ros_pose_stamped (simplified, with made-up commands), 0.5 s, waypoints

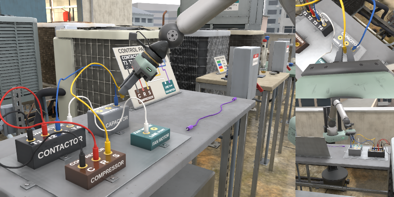R 721 16 143, 67 4 -75, 21 -97 14, 12. Base. Camera 641 851 328, 0 -97 -25, -100 0 1
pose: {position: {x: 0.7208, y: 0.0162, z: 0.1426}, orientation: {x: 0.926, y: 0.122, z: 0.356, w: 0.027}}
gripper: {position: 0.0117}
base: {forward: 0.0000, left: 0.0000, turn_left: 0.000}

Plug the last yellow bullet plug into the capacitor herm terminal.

pose: {position: {x: 0.7816, y: 0.0403, z: 0.1268}, orientation: {x: 0.871, y: 0.061, z: 0.486, w: -0.036}}
gripper: {position: 0.0000}
base: {forward: 0.0000, left: -0.0001, turn_left: 0.000}
